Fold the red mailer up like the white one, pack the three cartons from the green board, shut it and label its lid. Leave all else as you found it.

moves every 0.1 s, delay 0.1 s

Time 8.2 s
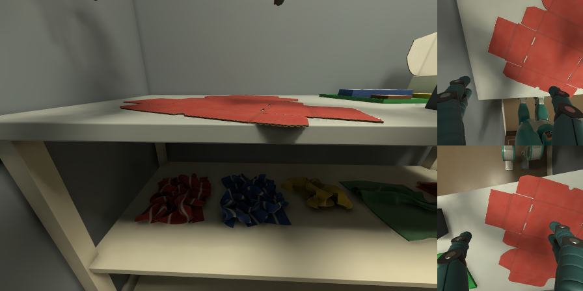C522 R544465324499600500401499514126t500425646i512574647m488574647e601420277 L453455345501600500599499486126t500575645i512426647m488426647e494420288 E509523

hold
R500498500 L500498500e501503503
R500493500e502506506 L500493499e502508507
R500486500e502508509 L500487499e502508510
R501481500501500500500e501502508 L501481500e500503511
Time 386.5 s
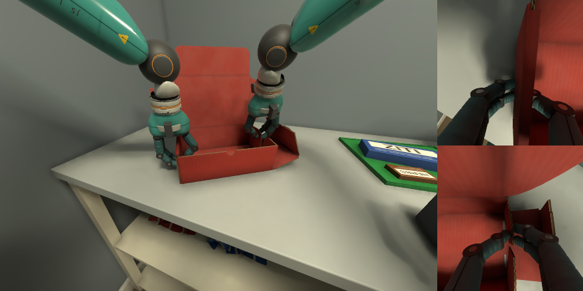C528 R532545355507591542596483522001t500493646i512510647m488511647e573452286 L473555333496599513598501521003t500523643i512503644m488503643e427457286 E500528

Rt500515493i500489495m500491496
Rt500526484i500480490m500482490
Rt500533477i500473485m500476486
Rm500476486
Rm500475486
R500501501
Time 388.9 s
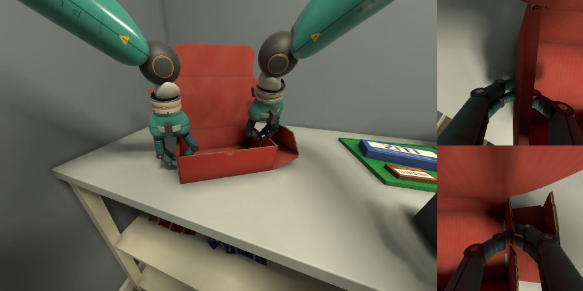C528 R532547354507590543596483522000t500496644i512509646m488510646e574453287 L473555333496599514598501521003t500523643i512503644m488503643e427457286 E500528

R501505501t500498500i500501500m500501500
R501503501t500497500i500502500m500502500 L498513498
R500500500t500497500i500503500m500503500
R500496498499500500500t500490500i500507500m500507500 L498514498
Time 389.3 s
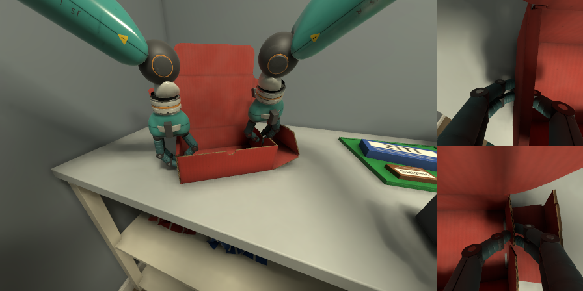C528 R533548353507591542596483522002t500493645i512512647m488512647e574453287 L473555333496599514598501521002t500523643i512503644m488503643e427457286 E500528

R502496492498501499500t500489501i500508500m500507500
R503498486496501499500t500492501i500506500m500503500e502490497
R504500483495501499500i500503500
R504500483495501499500
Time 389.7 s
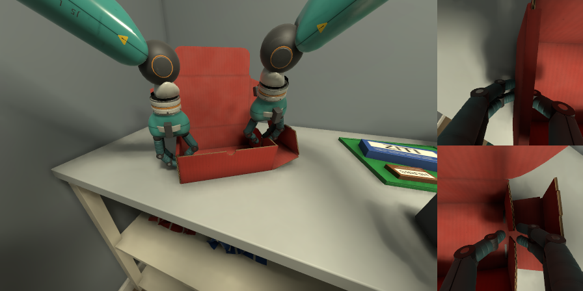C528 R534546348508592538596482522018t500483645i512519647m488518647e575449286 L473556333496599514598501521002t500523643i512503644m488503643e427457286 E500528

R504500482495501499500m500499500
R503500484496501499500
R502500491
R501501497499500500500
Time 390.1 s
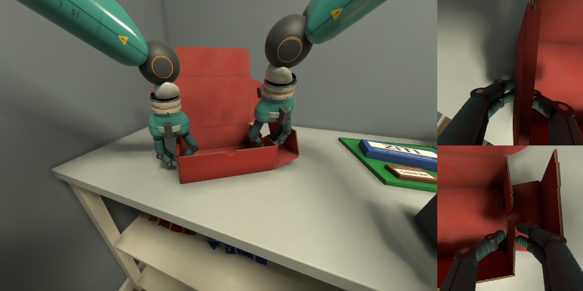C528 R535546341510594533596482521018t500483646i512519647m488517647e577447285 L473556333496599514598501521002t500523643i512503644m488503643e427457286 E500528

hold
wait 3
R500502502
R500502503
hold
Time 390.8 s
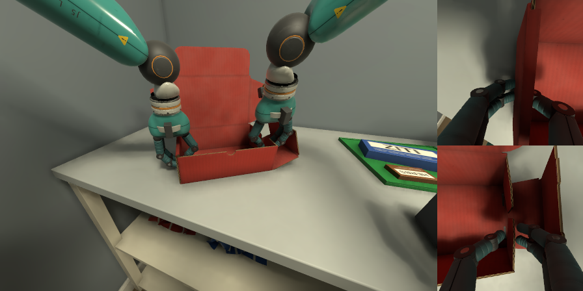C528 R535546341510594533596482521018t500483646i512519647m488517647e577447285 L473556333496599514598501521002t500523643i512503644m488503643e427457286 E500528

hold
hold
R499502506499500500500
R498503511498500500500
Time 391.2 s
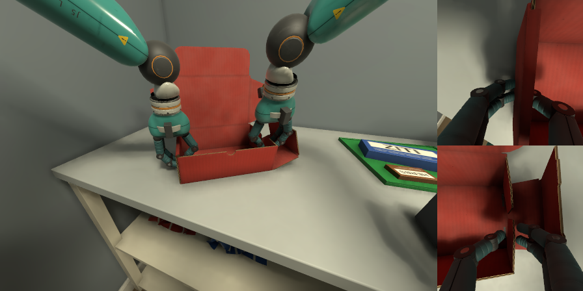C528 R535546342510594532596482522018t500483646i512519647m488517647e577448285 L473556333496599514598501521002t500523643i512503644m488503643e427457286 E500528

R498505514498500501500
R498505514498501501500
R498504514498501500500
R498503513498500500500
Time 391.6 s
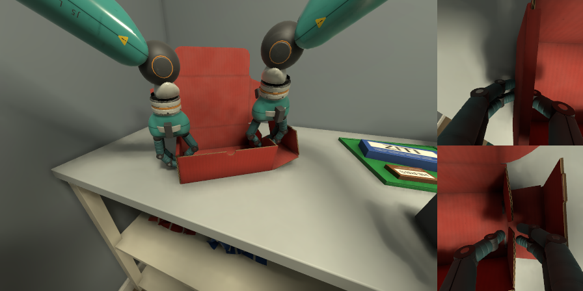C528 R534547347510595529596484521018t500483646i512519647m488517647e575452286 L473556333496599514598501521002t500523643i512503644m488503643e427457286 E500528

R499502509
hold
hold
hold
R500506501498500500500
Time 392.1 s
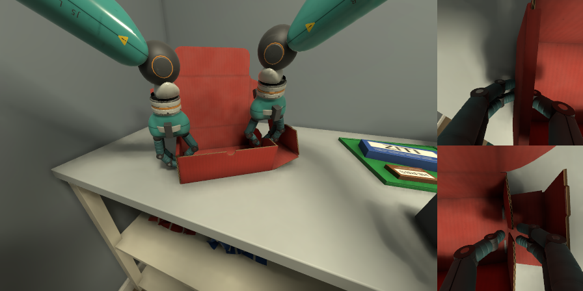C528 R534548349509595529596484522018t500483646i512519647m488517647e574454287 L473556333496599514598501521002t500523643i512503644m488503643e427457286 E500528

R500510502496501501500
R500511502495501502500
R501510503495500501500
R501511502495500501500i500499500
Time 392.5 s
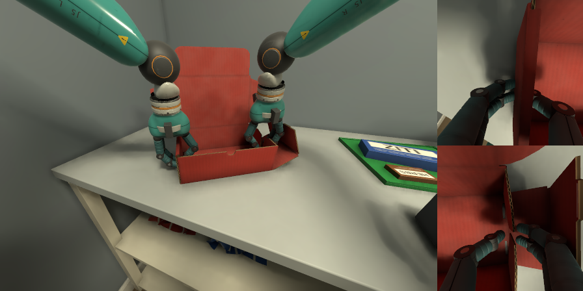C528 R534551349508597522597487522018t500483646i512519647m488517647e573458287 L473556333496599514598501521002t500523643i512503644m488503643e427457286 E500528

R501510502495500501500
R501507502
hold
hold
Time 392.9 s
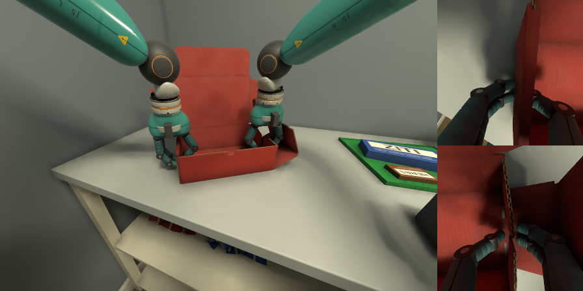C528 R534554349507598518597489522017t500483646i512518647m488517647e572461288 L473556333496599514598501521002t500523642i512503644m488503643e427457286 E500528

Rt500504500i500496500m500496500
Rt500505500i500495500m500495500
Rt500505500i500495500m500495500
Rt500505500i500495500m500495500
Rt500505500i500495500m500495500
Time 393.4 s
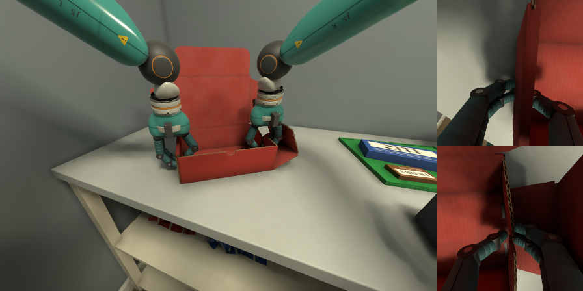C528 R534554349507598518597489522008t500488646i512513647m488512647e572461288 L473556333496599514598501521002t500523642i512503644m488503643e427457286 E500528

Rt500505500i500495500m500495500
Rt500505500i500495500m500495500
Ri500495500m500495500
Rt500503499i500497499m500497499
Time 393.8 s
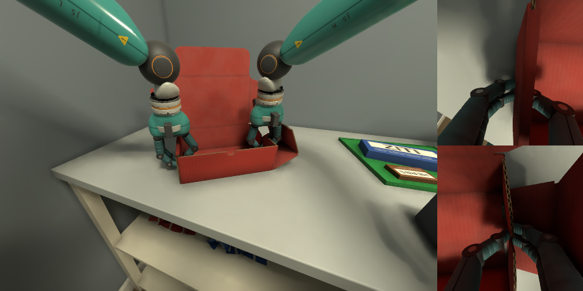C528 R534554349507598518597489522000t500493646i512508647m488508647e573461288 L473556333496599514598501521002t500523642i512503644m488503643e427457286 E500528

Rt500511494i500492496m500491495
Rt500518489i500487493m500485492
Rt500520488i500486493m500484491
Rm500483491
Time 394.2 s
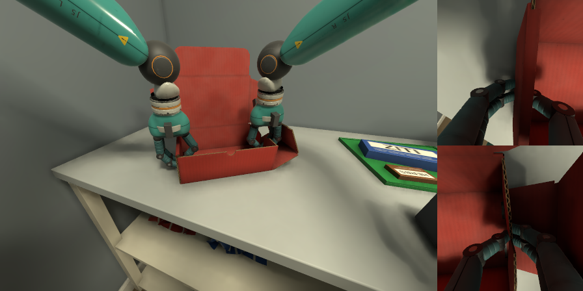C528 R534554349507598518597489522000t500495644i512504645m488507646e572461288 L473556333496599514598501521002t500522642i512503644m488503643e427457286 E500528

Rt500518490i500489495m500482491
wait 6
R499504501
R499506501
R499508501
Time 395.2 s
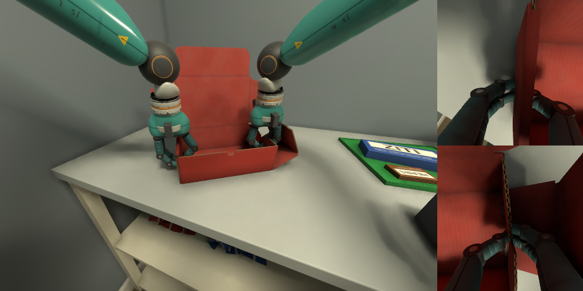C528 R534554349507598518597489522000t500496644i512504645m488507646e572462288 L473556333496599514598501521002t500523643i512503644m488503643e427457286 E500528

R500510501499501500500
R500511501
R500513501499500500500i500493497m500480491
hold
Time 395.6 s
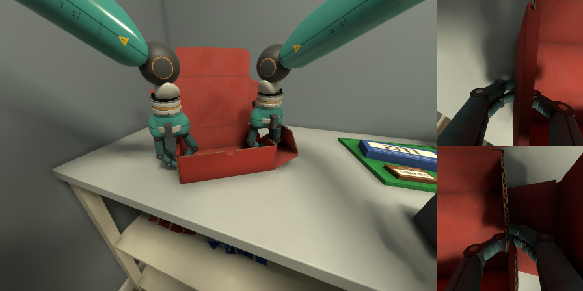C528 R534556349507598518597489522000t500497643i512501644m488508646e572463288 L473556333496599514598501521002t500523643i512503644m488503643e427457286 E500528

Rt500515492i500492496m500480491
hold
hold
hold
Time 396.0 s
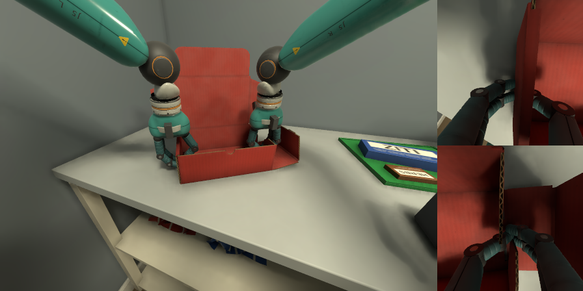C528 R534556350507598518597489522000t500497643i512501644m488508646e572463288 L473556333496599514598501521002t500523642i512503644m488503643e427457286 E500528

hold
hold
R499508501
R498509503
R498509504
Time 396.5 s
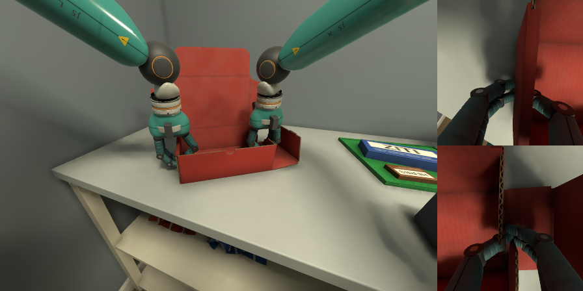C528 R534556350507598518597489522000t500497643i512501644m488508646e572464288 L473556333496599514598501521002t500523643i512503644m488503643e427457286 E500528

R498509505t500516491m500482493
R500509505
Ri500491495
Ri500490495
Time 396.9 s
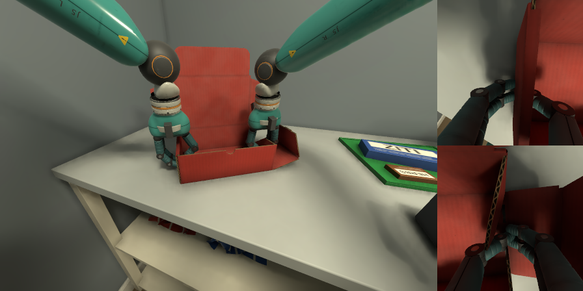C528 R534557351507598518597489522000t500499643i512501644m488500643e571465289 L473556333496599514598501521002t500523643i512503644m488503643e427457286 E500528

hold
R501504502t500511494i500493497m500493497
R500495501501500500500t500504498i500497499m500497499
R500486500502500501500t500499500i500501500m500501500
R500480500502500501500t500498500i500502500m500502500
R500479500t500497500i500503500m500504500
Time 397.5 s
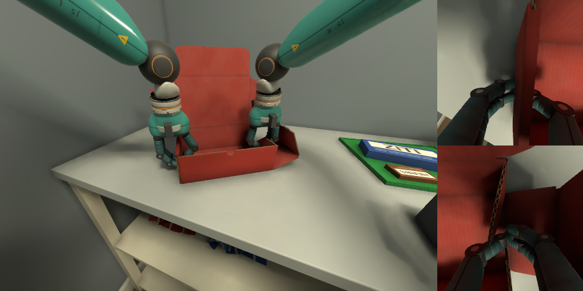C528 R534553350506598520597489522000t500498643i512503645m488501644e573460288 L473555333496599514598501521002t500523643i512503644m488503643e427457286 E500528

R499481500501500500500t500496500i500504500m500505500
R500484500501500500500t500485502i500514502m500515502
R500491500501500500500t500475502i500522502m500525503
R500497500t500472502i500529502m500532503e500494499
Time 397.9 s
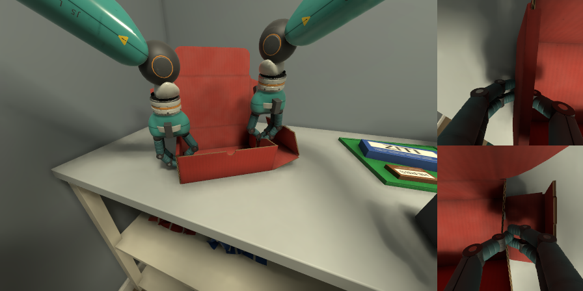C528 R534544350506597522597489522001t500491644i512510645m488508644e575454287 L473556333496599514598501521002t500523643i512503644m488503643e427457286 E500528

R500500501t500469501i500531501m500532502e499496500
Rt500469501i500532501m500531501
R499501501t500469500i500531500m500531500
Rt500478500m500524499
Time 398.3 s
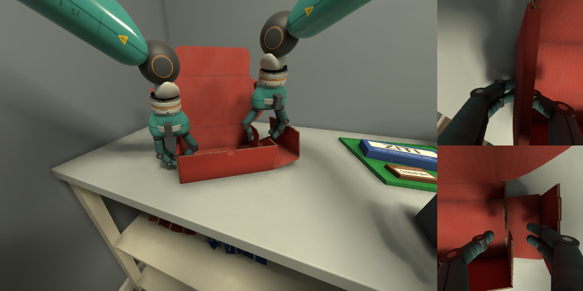C528 R534543350506597522597489522074t500454646i512545647m488545648e575453287 L473555333496599514598501521002t500523643i512503644m488503643e427457286 E500528

R499500501500500501500i500515499m500513499
hold
R500500501i500502500
R499500501
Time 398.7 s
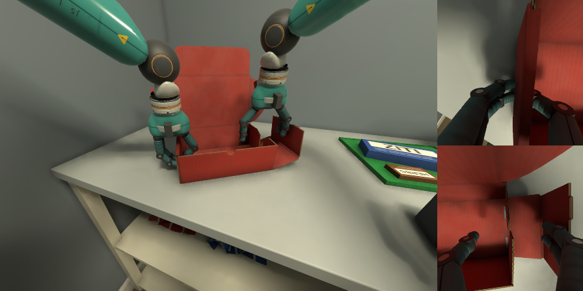C528 R533542349505597522597490522108t500438646i512563647m488562647e575453286 L473555333496599514598501521002t500523643i512503644m488503643e427457286 E500528

R499500501
R498500501
R498499501
R498500500
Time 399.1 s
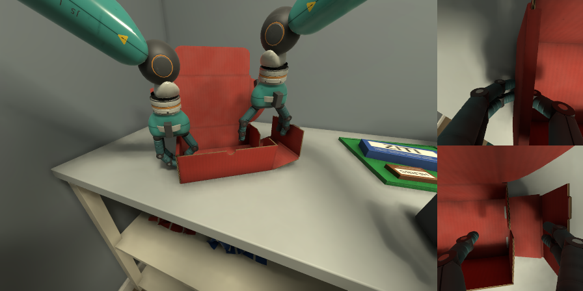C528 R533541349505597522597490522108t500437646i512563647m488562647e575452286 L473555333496599514598501521002t500523642i512503644m488503643e427457286 E500528

R498500500500500500500
R498500500
R497500500500500501500
R495500500
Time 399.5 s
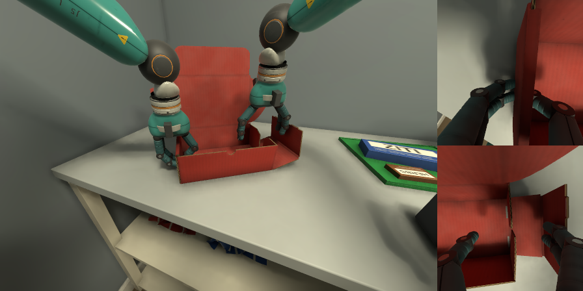C528 R532541349505597523597490522108t500437646i512563647m488562647e575451286 L473555333496599514598501521002t500523643i512503644m488503643e427457286 E500528

R491498498501500502500
R487496496501500502500
R487496496501500502500
R489498497500500502500
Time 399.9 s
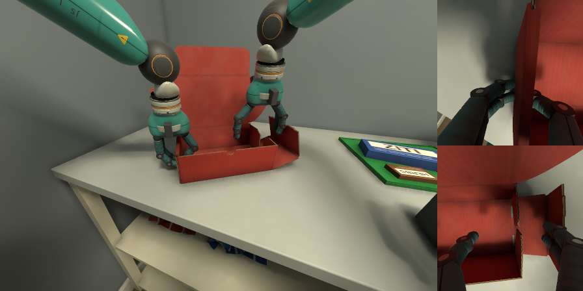C528 R528539347502597524597492522108t500437646i512563647m488562647e574450286 L473555333496599514598501521002t500523642i512503644m488503643e427457286 E500528

R493499499
R495500499
R496500500500500501500
R497500500
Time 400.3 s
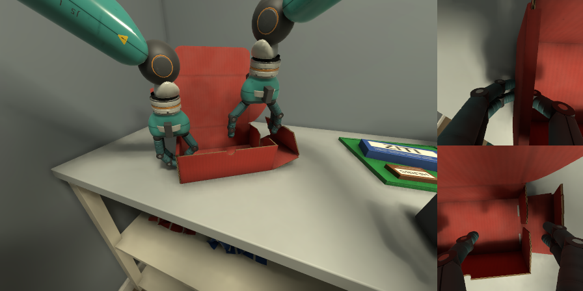C528 R525538346501597524597494522108t500437646i512563647m488562647e574449286 L473555333496599514598501521002t500523642i512503644m488503643e427457286 E500528

R498500501
R497501501
R497501501500501501500
R497501500
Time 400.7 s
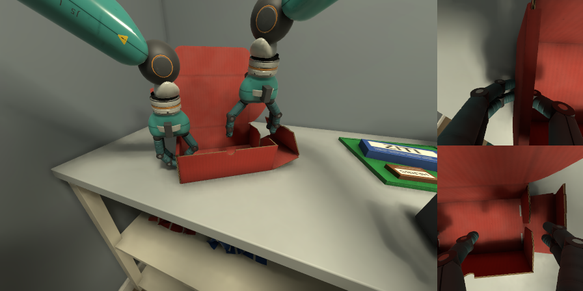C528 R524538346500597525597494522108t500437646i512563647m488562647e574449286 L473555333496599514598501521002t500523642i512503644m488503643e427457286 E500528

hold
R498501501499501500500
R497501501
R497501501499501501500
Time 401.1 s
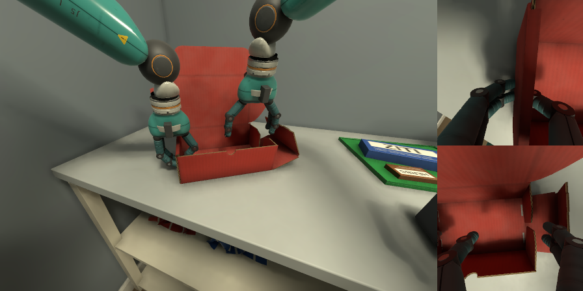C528 R523538345500597524598495520108t500437646i512563647m488562647e573449286 L473555333496599514598501521002t500523642i512503644m488503643e427457286 E500528

R497501500
R498501500500501501500
R496501500500502501500
R495501500499503501500
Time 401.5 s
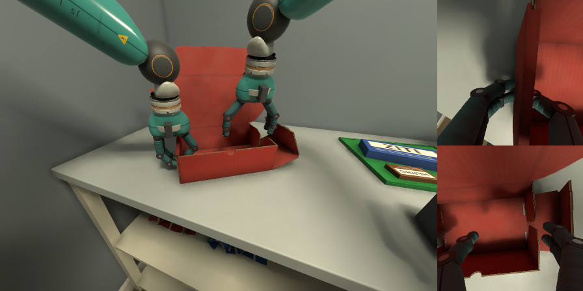C528 R521538345499597524598497519108t500437646i512563647m488562647e573449286 L473555333496599514598501521002t500523642i512503644m488503643e427457286 E500528

R491501499498504502500
R488501498498506502500
R487502498498507503500
R488501498498507503500
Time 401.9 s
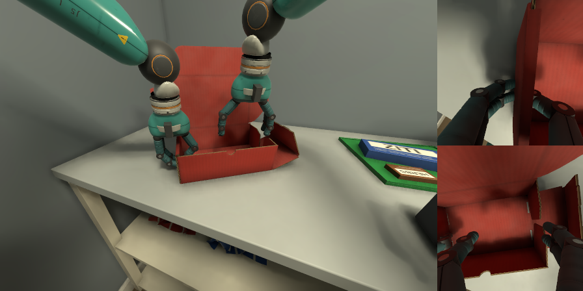C528 R517537343498597522599500511108t500437646i512563647m488562647e570449287 L473555333496599514598501521002t500523642i512503644m488503643e427457286 E500528

R493502499
R497501501
hold
hold
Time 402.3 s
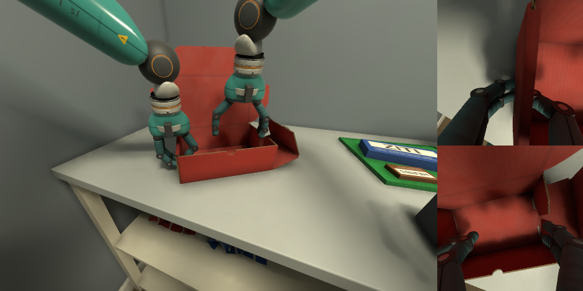C528 R515537343497598521600502506108t500437646i512563647m488562647e569450287 L473555333496599514598501521002t500523642i512503644m488503643e427457286 E500528

R499501501500501501500
R498502501500502501500
R498502501499502500500
R497502501499502500500
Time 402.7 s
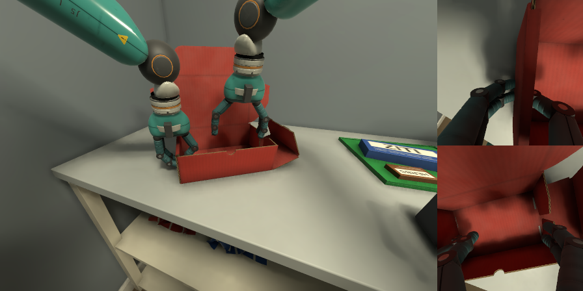C528 R514538342497598521600503504108t500437646i512563647m488562647e569450287 L473555333496599514598501521002t500523642i512503644m488503643e427457286 E500528

R497501501499503501500
R498501501499504501500
R498502501499504501500
R497502501499504501500
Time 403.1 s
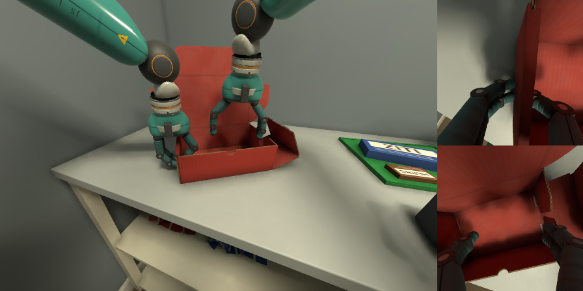C528 R513538342496598520600504499108t500437646i512563647m488562647e568450287 L473555333496599514598501521002t500523642i512503644m488503643e427457286 E500528

R498502501499504501500
R498502501499504500500
R499502502499504500500
R499502502499503500500
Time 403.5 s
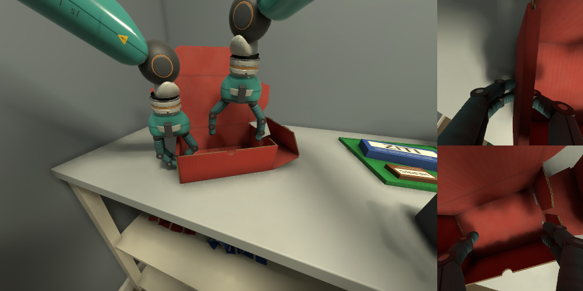C528 R512538342497598519600505493108t500437646i512563647m488562647e567450287 L473555333496599514598501521002t500523642i512503644m488503643e427457286 E500528

R499502501499502501500
R499502501499502501500
R499501501500503500500
R499501501500503500500
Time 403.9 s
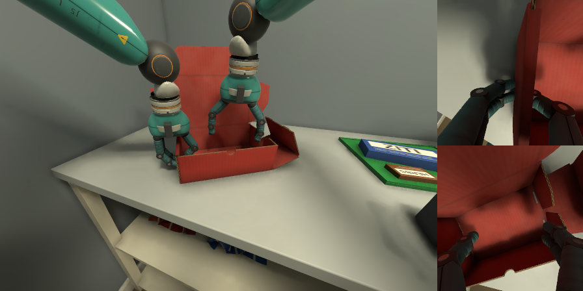C528 R512538342497598518599505490108t500437646i512563647m488562647e566451287 L473555333496599514598501521002t500523642i512503644m488503643e427457286 E500528

R499501502499503500500
R499502502499503500500
R499502501499503501500
R499502502
